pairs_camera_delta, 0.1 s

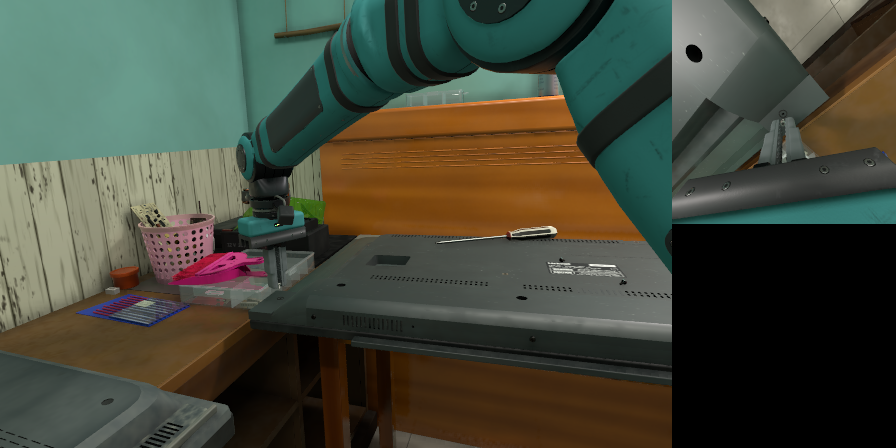R -107 102 790, 6 98 20, -78 17 -60, 7. Camera 320, -5 -98 -20

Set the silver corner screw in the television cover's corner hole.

position x=+1 y=+14 z=+2 grip=-3
